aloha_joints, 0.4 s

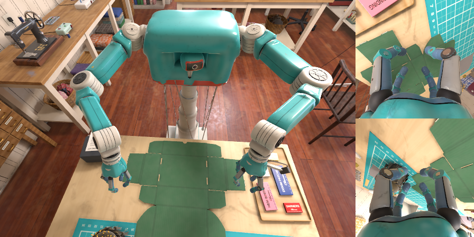R joints 69 43 -58 72 61 -75 -48, 644 -251 1038, 41 -1 -91, 0 100 -1, 37, tips 0 -28 123, 23 0 124, 0 23 124, -23 0 124. L joints 77 48 -68 81 -106 73 75, 611 218 1071, 36 -7 -93, 85 43 30, 53, tips 0 35 122, 31 0 122, 0 -31 122, -31 0 122. Torso joints 553. Base. Camera 788 1 1683, -58 -6 -81, -7 100 -2
[1.338, 0.839, -1.194, 1.413, -1.847, 1.267, 1.302, 0.42, 0.000, 0.035, 0.122, 0.031, 0.000, 0.122, 0.000, -0.031, 0.122, -0.031, 0.000, 0.122, 1.196, 0.745, -1.017, 1.262, 1.070, -1.304, -0.836, 0.30, 0.000, -0.028, 0.123, 0.023, 0.000, 0.124, 0.000, 0.023, 0.124, -0.023, 0.000, 0.124, 0.553, 0.000, 0.000, 0.000]

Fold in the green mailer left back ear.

[1.331, 0.669, -1.219, 1.187, -1.972, 1.218, 1.603, 0.52, 0.000, 0.039, 0.123, 0.040, 0.000, 0.123, 0.000, -0.040, 0.123, -0.040, 0.000, 0.123, 1.190, 0.744, -1.019, 1.266, 1.064, -1.300, -0.831, 0.07, 0.000, -0.011, 0.117, 0.002, 0.000, 0.114, 0.000, 0.002, 0.114, -0.002, 0.000, 0.114, 0.553, 0.000, 0.000, 0.000]
